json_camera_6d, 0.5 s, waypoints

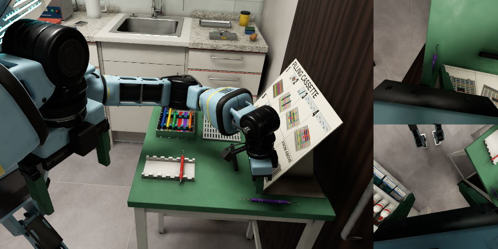R -174 87 454, -5 83 56, 48 -47 74, 110. L 198 170 789, 12 83 54, 6 -55 83, 18. Base. Camera 629, 5 -83 -56
{"right": {"position": [-0.174, 0.087, 0.454], "rotation": [-0.877, -0.302, 0.373, 0.477, -0.474, 0.740], "gripper": 0.110}, "left": {"position": [0.198, 0.170, 0.789], "rotation": [-0.990, 0.068, 0.121, 0.064, -0.554, 0.830], "gripper": 0.018}, "base": [0.000, 0.000, 0.000]}

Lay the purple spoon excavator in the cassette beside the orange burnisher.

{"right": {"position": [-0.174, 0.088, 0.454], "rotation": [-0.877, -0.302, 0.373, 0.477, -0.474, 0.740], "gripper": 0.110}, "left": {"position": [0.219, 0.199, 0.802], "rotation": [-0.991, 0.082, 0.102, 0.040, -0.555, 0.831], "gripper": 0.018}, "base": [0.000, 0.000, 0.000]}
